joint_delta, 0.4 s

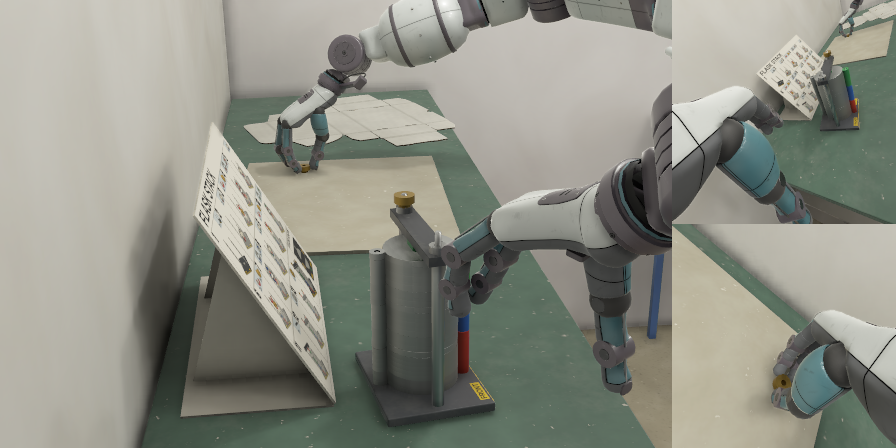R joints 122 74 -119 64 123 -37 -35, 745 -749 30, 0 -1 -100, 99 16 0, 17, tips 22 39 153, 34 76 155, 9 76 155. L joints 83 99 -54 107 134 -60 -46, 551 501 262, 3 -23 -97, -66 73 -19, 119, tips 22 14 152, 30 -130 154, 6 -130 154. Torso joints 453. Base. Camera 734 1163 620, -3 -93 -36, -100 4 -4

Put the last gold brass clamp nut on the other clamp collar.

R528511509512465471527485t500509498i499497499m500495498 B500500500
